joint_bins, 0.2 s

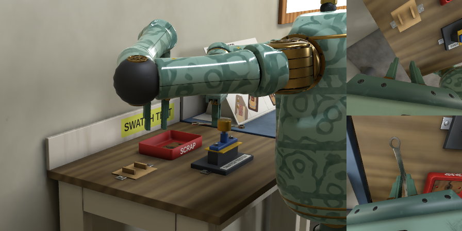R joints 85 46 -86 103 -133 105 7, 484 -217 921, 1 1 -100, -30 96 1, 13. L joints 91 57 -76 125 134 -124 -108, 398 236 1024, 1 1 -100, -64 -77 -1, 30. Torso joints 321. Base. Camera -387 1345 1387, 54 -81 -24, -83 -56 1

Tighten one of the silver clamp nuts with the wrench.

141 118 116 131 137 124 62 0 128 128 128 128 128 128 128 70 128 128 128 128
